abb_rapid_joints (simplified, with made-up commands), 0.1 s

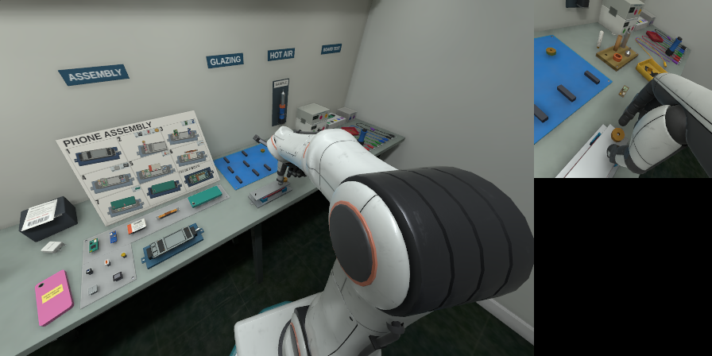R joints 8 -4 120 -46 42 66, 590 -123 55, 17 12 -98, 55 -84 -1, 23, tips 21 34 177, 21 96 178, 9 62 103, -14 57 92, -31 56 83. Torso joints 329. Camera 22 132 580, 73 -22 -65, -29 -96 0
MoveAbsJ [7.6,-4.2,119.9,-46.3,42.4,65.6], v10, fine, tool0;
g_MoveTo 23.1;
Set_thumb [21.0,34.4,177.0];
Set_index [21.4,95.6,178.4];
Set_middle [9.1,61.9,103.0];
Set_ring [-13.8,57.1,92.3];
Set_little [-30.6,55.5,83.3];
Set_torso [328.9];

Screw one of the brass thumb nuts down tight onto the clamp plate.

MoveAbsJ [7.4,-4.6,119.0,-45.9,43.8,64.3], v60, fine, tool0;
g_MoveTo 21.4;
Set_thumb [21.0,36.4,176.9];
Set_index [21.1,94.8,178.3];
Set_middle [9.1,61.9,105.0];
Set_ring [-13.9,57.0,92.8];
Set_little [-30.2,55.5,83.8];
